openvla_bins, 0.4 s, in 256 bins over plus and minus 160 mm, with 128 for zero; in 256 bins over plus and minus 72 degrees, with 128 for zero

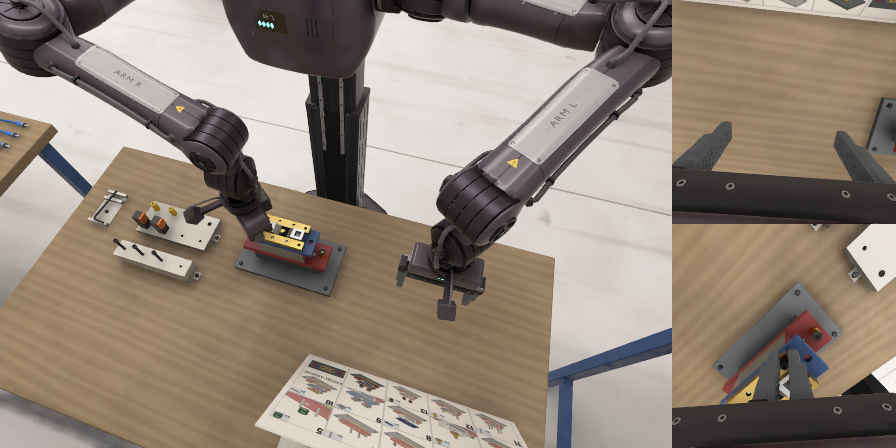R -165 19 808, 3 49 87, -55 -72 42, 9. L 178 119 714, 3 49 87, -95 -25 17, 110. Base. Camera 857, -3 -49 -87

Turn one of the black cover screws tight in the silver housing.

128 127 129 128 139 147 55 128 128 128 128 128 128 255 128 128 128
